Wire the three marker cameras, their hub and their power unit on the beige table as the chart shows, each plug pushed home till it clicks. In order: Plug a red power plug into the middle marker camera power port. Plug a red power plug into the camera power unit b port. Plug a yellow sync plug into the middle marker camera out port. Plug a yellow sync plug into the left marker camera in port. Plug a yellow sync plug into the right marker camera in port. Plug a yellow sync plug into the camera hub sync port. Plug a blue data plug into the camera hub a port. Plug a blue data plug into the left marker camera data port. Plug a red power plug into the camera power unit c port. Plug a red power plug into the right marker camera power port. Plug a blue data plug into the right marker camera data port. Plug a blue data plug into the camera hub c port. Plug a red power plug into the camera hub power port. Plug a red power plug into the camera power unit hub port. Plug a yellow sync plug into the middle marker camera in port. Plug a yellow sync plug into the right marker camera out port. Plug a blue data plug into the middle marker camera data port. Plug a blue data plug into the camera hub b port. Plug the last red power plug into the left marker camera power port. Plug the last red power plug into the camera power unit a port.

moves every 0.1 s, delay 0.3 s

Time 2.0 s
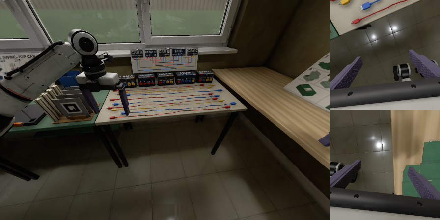C541 R649584300500600500600500491128e575507286 L440583340500600500600500491128e392547291

hold
R500497500 L500497500
R500491500e500491500 L500491500e500491500
R500483500e500482500 L500483500e500482500
R500477500e500478500 L500477500e500478500
R500475500e500478499 L500475500e501478501
R500477500e500479499 L500477500e501479501
R500481500e500481500 L500481500e500481500
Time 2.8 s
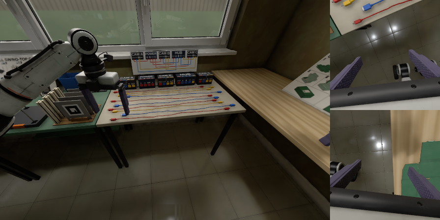C541 R649583300500600500600500491128e575506285 L440583340500600500600500491128e392547291

R500482500e500481501 L500482500e500481500
R500483500e500481501 L500483500e499481499
R500488500e500484501 L500488500e499484499
L500496500
hold
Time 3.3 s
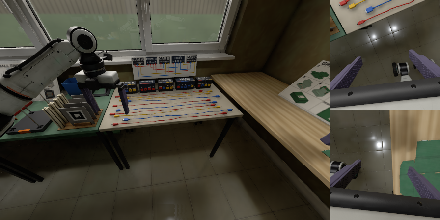C541 R649582300500600500600500491128e575507285 L440582340500600500600500491128e392548291

hold
hold
hold
B502500498
B510500490
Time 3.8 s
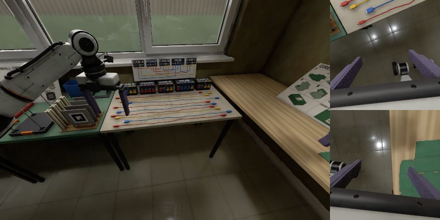C541 R649584300500600500600500491128e575507286 L440583340500600500600500491128e392547291

B523500478
R501501501 B537499466
R501502501 L502501502 B548498457
R501501500 B555497449
B559497444
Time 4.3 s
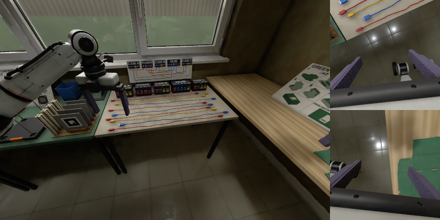C541 R649583300500600500600500491128e574507285 L440583340500600501600500491128e391547288

B561497443
B559497445
B554497449
R501500499 B545498456
B535499467
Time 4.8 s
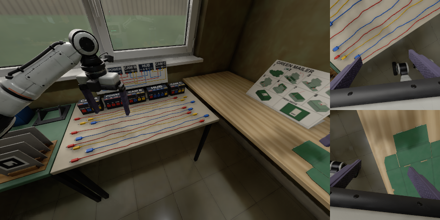C541 R649583300500600500600500491128e576506285 L440583340500600500600500491128e392547291

R499499499 B522499479
L499500499 B510500491
R499499500 L499499498 B505500504
B511500518
B521501532
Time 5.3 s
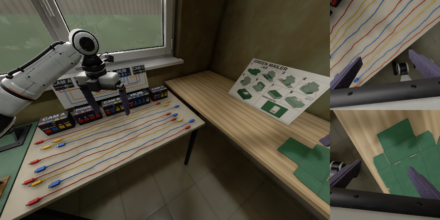C541 R649584300500600500600500491128e575506285 L440583340500600500600500491128e392547291

R499501503 L499502502 B531501544
B539502554
R499500501 B545502562
L499501500 B548503568
B551503572
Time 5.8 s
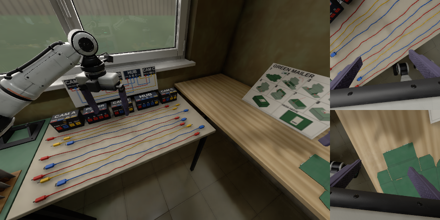C541 R648584300500600500600500491128e575507286 L439583340500600500600500491128e392547291

R499499500 B551504573
B550504572
L499500500 B547503568
B543502562
R501500499 B537502553
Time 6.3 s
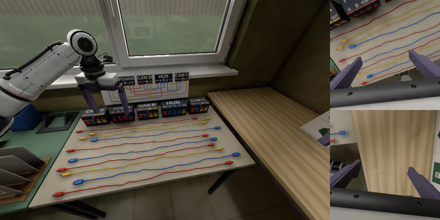C541 R648584300500600500600500491128e577507280 L439583340500600500600500491128e394547290

B530501542
L501499499 B521501530
R501500498 B512500518
L501499500
R501499498 L501499500
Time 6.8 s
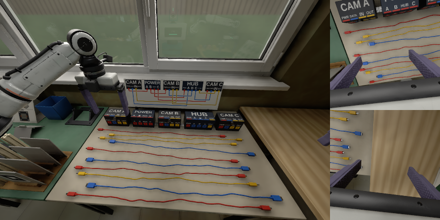C541 R648584300500600499600500491128e575507285 L439583340500600500600500491128e392547290

hold
R500500500
hold
hold
hold
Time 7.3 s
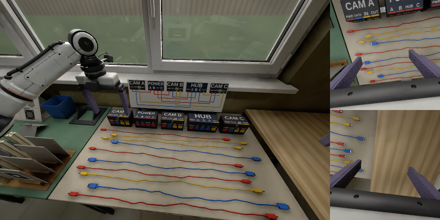C541 R649583300500600500600500491128e575507286 L440583340500600500600500491128e392547291

hold
R500500499499500500500
R501501496498500500500
R501502493497501499500
R502503490495502499500
R502503487493502499500
R502504483491502498500
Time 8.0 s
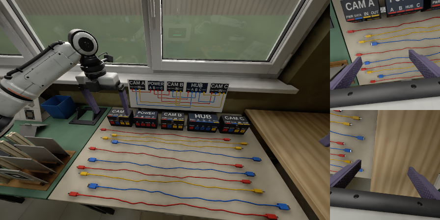C541 R649584299500600498600500491128e575507286 L440583340500600500600500491128e392547291

R503503480489502497500
R503502477487503497500
R503501474486504497500
R504500472485504496500
R504497470483505495500
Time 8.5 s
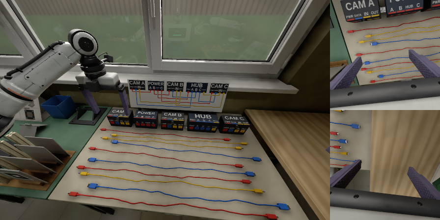C541 R650585290504598481599494487128e574513289 L440583340500600500600500491128e392547291

R504494468481505494500e497518506
R504491467480505493500
R504487467479506492500
R502483468477506491500
R501478470476506490500
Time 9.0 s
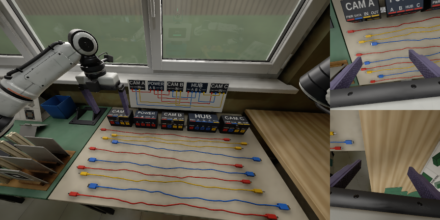C541 R652584275508589454597482483128e572521291 L440583340500600500600500491128e392547291

R501474472475506488500e494527503
R499469475473506486500
R497465481472505484500
R494461488472504482500e493535500
R491459495471503481500e491536497
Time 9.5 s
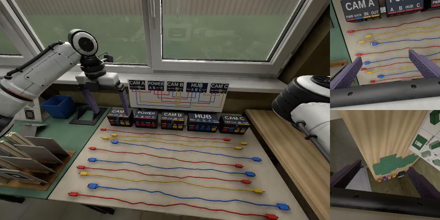C541 R653572256516554417588454487128e569539295 L440583340500600500600500491128e392547291

R488458503470502479500e492537495
R485457511469500478500e492539493
R484457519468498478500e493540490
R487457527466495481500e496541487
R494456535461494487500e500541484
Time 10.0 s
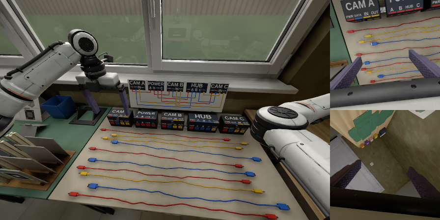C541 R649552253520502402567427512128e565555294 L440583340500600500600500491128e392547291

R501455544456497494500e505541480
R508457556451502501500e510541476
R511466570446508505500e513541472
R509482583443515505500e514540468
R506502591442521501500e516538464
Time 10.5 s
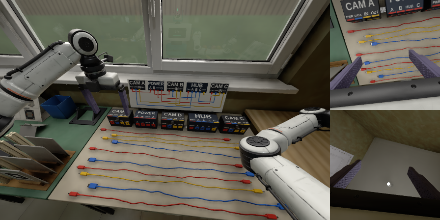C541 R645525273519427434542446572128e565581283 L440583340500600500600500491128e392547291

R501522590444527495500e519535460
R492535579450531485500e524531457
R481538562460529475500e530524457
R472537547471524469500e534516458
R466539536478519464500e536509459
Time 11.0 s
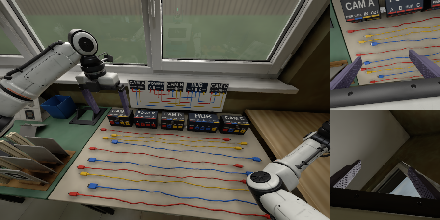C541 R647523315514402515569521570128e572597268 L440583340500600500600500491128e392547291

R463546528482515462500e538503460
R459554523485511460500e538497461
R456555522488506461500e538490468
R453543522490499465500e535484482
R452526522492493471500e531480496
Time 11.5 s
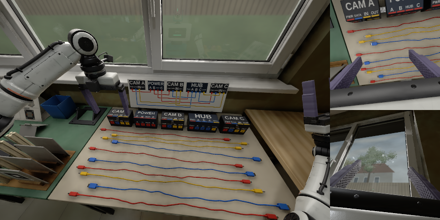C541 R629549341476429566597488522128e593604242 L440583340500600500600500491128e392547291

R453514522494491476500e528476505
R456511520494491479500e525474508
R462514516493491480500e523473508
R469519512493492481500e523472507
R476520510492494482500e522472505
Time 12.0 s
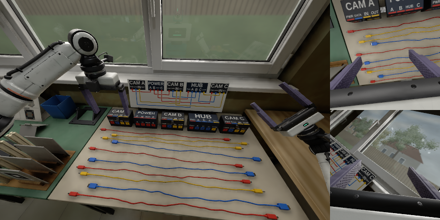C541 R603567354439464571574441533128e609593240 L440583340500600500600500491128e392547291

R481513510490497487500e520472503
R483500512488500494500e519471501
R483489516486503502500e517470501
R483483517483506509500e516470499
R485486514481508513500e515471496
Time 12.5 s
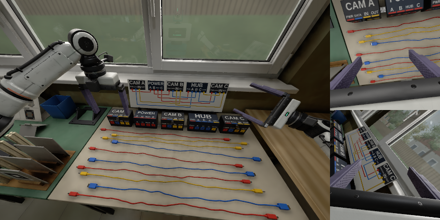C541 R589575359425493566550429549128e618581243 L440583340500600500600500491128e392547291

R490493510481510515500e514473493
R495500506480512516500e513473490
R501508502479514517500e511476490
R507515498479515518500e510477488
R514523495479517519500e509478487
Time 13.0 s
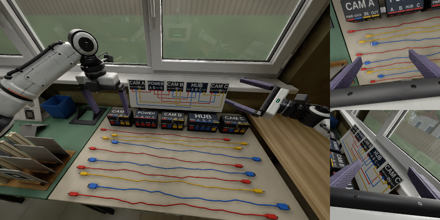C541 R581570367434504575566457561128e627566242 L440583340500600500600500491128e392547291

R520528490478519519500
R525533484479521519500
R529536479480522519500
R532540475480524520500
R534540474481527522500e503489486
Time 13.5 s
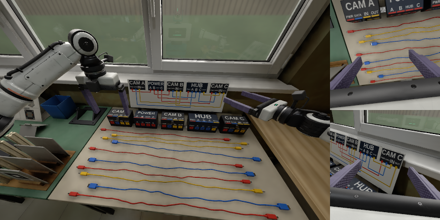C541 R586580365456518588590508544128e632553234 L440583340500600500600500491128e392547291

R530536481484529522500e502493494
R522526494487529521500e499498509
R512518506488527519500e497502521
R504514512489524517500e494503531
R497513512489522516500e492503534
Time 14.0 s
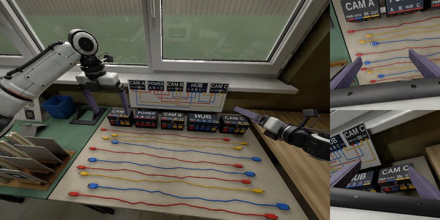C541 R604601353493541591581555482128e634546228 L440583340500600500600500491128e392547291

R491512508489521514500e490501535
R486512503488519512500e489499534
R483511498487517510500e488497532
R481510493486516508500
R479509489486514507500
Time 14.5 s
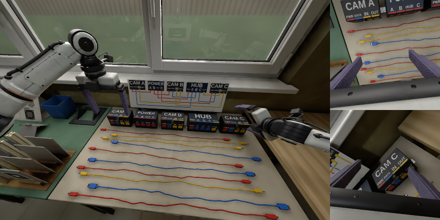C541 R603609358515561578544566439128e630547245 L440583340500600500600500491128e392547291

R478507485485513505500e485494528
R478504482485512504500e484492527
R478502480486510502500e485493523
R479500478487509501500e485493521
R480498477487508500500e485491520
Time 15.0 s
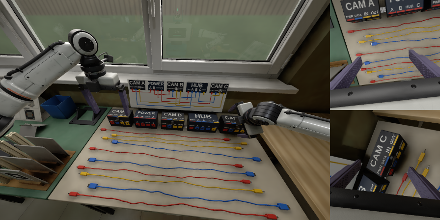C541 R594614353523580555516553417128e623545258 L440583340500600500600500491128e392547291

R481496477487507500500
R483494477488506499500
R485492478489505498500
R486492479489504498500e486491514 Le500499500
R487491481490504498500e486490513
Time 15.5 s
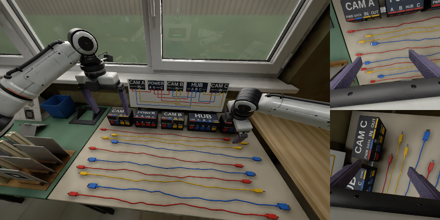C541 R581612339529592526499528404128e614540271 L440583340500600500600500491128e392547291

R490491482491504497500e489494510
R491491484492503497500e489494509
R492492486493502498500
R494492488494501498500
R495493490496501498500
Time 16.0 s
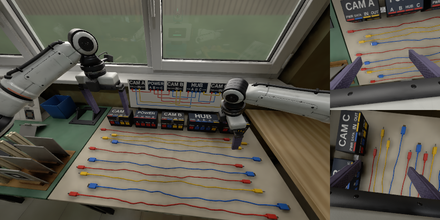C541 R575608329534594508493511401128e609537276 L440583340500600500600500491128e392547291

R496495491497501498500
R497496494497501499500
R499497497
R499499499499500499500
hold
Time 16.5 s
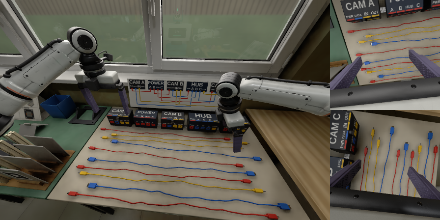C541 R571603323538592498490502400128e605534279 L440582340500600500600500491128e392547291

hold
hold
R502502502500500501460 L494506505502492501460e493491496
R503504506500500501460 L489511510503485503460e490488493
R503505508500500500460 L486513511504482503460e491487494
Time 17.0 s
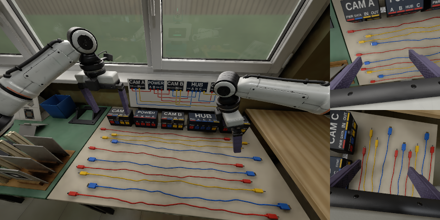C541 R571603322539592496490500401128e604534280 L440582340500600500600500491128e392547291

R502505509500500500460 L487514511504482503500e491488494
R503506510500500500460 L486513511504482503500
R504505512500500500460 L486512511505482503500
R504506511500500500460 L486514511505482504460
R504507511 L487514511504482504460
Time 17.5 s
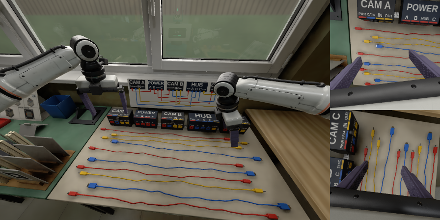C541 R572605325538592496490500401084e603535280 L434588344495600505598504517128e388541288

R504507512 L487513511504482503460
R504507512 L487513511504483503460
R503506511 L486513511504483503460
R504507511 L487513511504482504471
R504507512 L487514511505482504500
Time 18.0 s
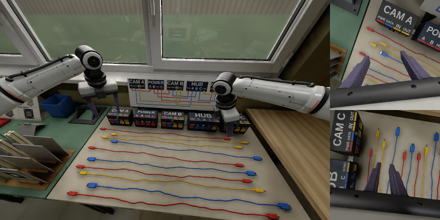C541 R574608332538592495489500401022e601536282 L427594351486599509586508550073e388543288

R504507512 L488514511505483503500
R503506511 L487513510504482503500
R504506511e494500503 L487513510504482504500e507503504
R504506511 L487514510504483504500e507502504
R503506511 L487514510504483503500
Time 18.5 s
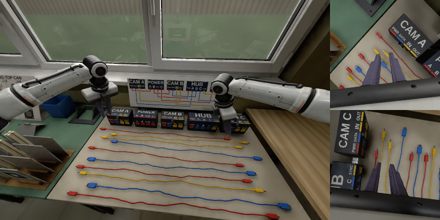C541 R576612339538592495489499401022e597539284 L419603357475596510561507579022e392547291

R503506510 L487515510505482503500
R503504508 L487515509505482504500
R502504507 L489516507504482504500
R502504507 L490516506504484503500
L494510503503491502500
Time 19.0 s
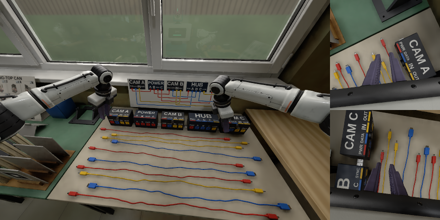C541 R578615344538592496489500401022e594541286 L412611362467594507533504594022e395549293

L498503501
hold
L500500500500500500500
R501503501 L499503499
R507517500 L494517497
